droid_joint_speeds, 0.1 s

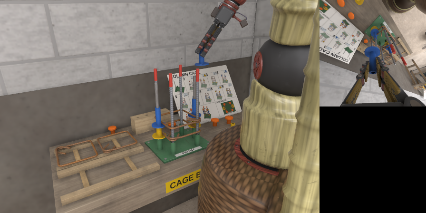R joints 61 -16 53 82 37 64 -102, 403 -368 410, 50 22 -84, -40 92 1, 20. Torso joints 223. Base. Camera -25 481 518, 58 -74 -35, -80 -60 -5

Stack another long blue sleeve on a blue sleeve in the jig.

[-0.02, 0.01, 0.11, 0.06, 0.11, -0.07, -0.24, 1.00, 0.000, 0.000, 0.000, 0.00]
